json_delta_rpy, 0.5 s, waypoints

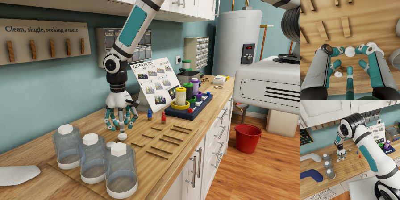R 573 246 74, 0 0 -100, 79 61 0, 52, tips 0 -34 147, 32 -10 147, 20 27 147, -20 27 146, -32 -11 147. Base. Camera 20 645 416, 66 -68 -33, -72 -69 -3

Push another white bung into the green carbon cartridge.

{"arm": {"position": {"x": 0.0, "y": 0.0, "z": -42.0}, "thumb": {"thumb_x": 0.0, "thumb_y": 0.2, "thumb_z": 0.0}, "index": {"index_x": 0.8, "index_y": -0.1, "index_z": -0.1}, "middle": {"middle_x": 0.0, "middle_y": -0.2, "middle_z": 0.0}, "ring": {"ring_x": 0.0, "ring_y": 0.1, "ring_z": 0.0}, "little": {"little_x": 0.0, "little_y": 0.4, "little_z": -0.1}}, "base": {"forward": 0.3, "left": -0.1, "turn_left": 0.0}}
